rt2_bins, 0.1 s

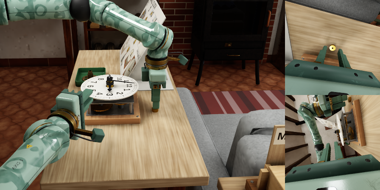R 446 -1 909, 33 94 1, -1 1 -100, 14. L 642 139 815, 0 1 -100, 0 -100 -1, 36. Base. Camera 534 -768 1304, 7 89 -46, 100 -7 1

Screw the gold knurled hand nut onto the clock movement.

0 128 128 128 128 128 128 223 128 128 124 128 128 128 171 128 128 128
